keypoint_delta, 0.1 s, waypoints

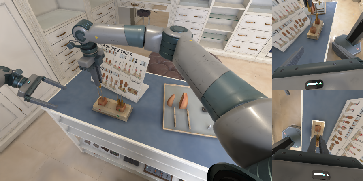R -194 458 500, 0 100 0, 36 0 93, 14. L -424 547 474, 79 62 2, 2 0 -100, 128. Base. Head -19 46. Camera 680, 0 72 69, 100 0 0

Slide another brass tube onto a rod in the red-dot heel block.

R497503499503500508497500494 L500500500500500500500500500 B500500500
